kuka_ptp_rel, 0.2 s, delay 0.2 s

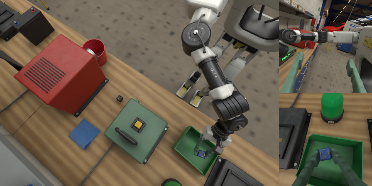R joints 90 -5 -79 57 -56 -44 -64, 720 80 998, 57 14 -81, 25 -97 0, 28. L joints 28 75 -9 139 -25 33 -95, 348 160 1297, 4 -99 -10, -98 -6 17, 124. Torso joints 537. Camera 845 -186 1726, -26 -20 -94, -58 81 -1

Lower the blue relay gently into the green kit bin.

R: PTP_REL {A1 -1.03, A2 -1.11, A3 -1.65, A4 -3.24, A5 3.31, A6 1.58, A7 -2.13}
R: GRIP(0.0)
